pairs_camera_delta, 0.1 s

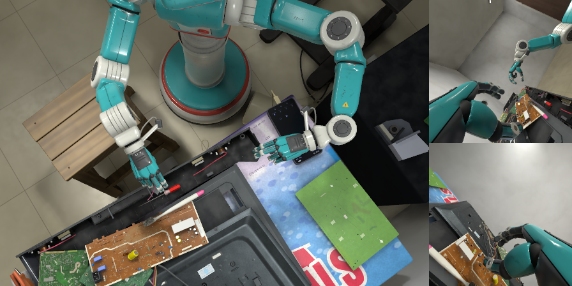R -119 84 903, 28 63 72, 41 60 -69, 23, tips 10 14 82, 15 47 83, 4 48 82, -6 27 44, -14 25 40. L 109 21 888, -64 36 68, 71 -6 70, 45, tips 10 -3 82, 16 -58 83, 4 -58 83, -7 -26 44, -14 -26 39. Camera 1061, 0 -18 -98

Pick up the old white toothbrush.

R: position x=+0 y=+3 z=+19 rotation rx=-0.2 ry=+0.0 rz=+0.0 grip=+1 thumb thumb_x=+0 thumb_y=+0 thumb_z=+0 index index_x=+0 index_y=+0 index_z=+0 ring ring_x=+0 ring_y=+0 ring_z=+0 little little_x=+0 little_y=+0 little_z=+0 | L: position x=+0 y=+3 z=+19 grip=+1 thumb thumb_x=+0 thumb_y=+0 thumb_z=+0 index index_x=+0 index_y=+0 index_z=+0 middle middle_x=+0 middle_y=+0 middle_z=+0 ring ring_x=+0 ring_y=+0 ring_z=+1 little little_x=+1 little_y=+0 little_z=+0
